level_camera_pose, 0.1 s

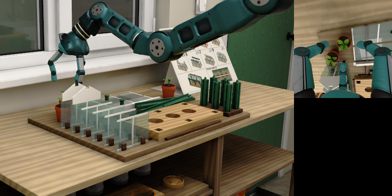R -247 341 1518, -16 98 7, 98 15 13, 79, tips 0 -48 153, 41 24 153, -41 24 153. Base. Camera 1380, 1 25 97, 100 -3 0
R438585629484598507598515513079t500500500i500500500m500500500 B500500500

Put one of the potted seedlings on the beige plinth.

R438586630487599507599513505079
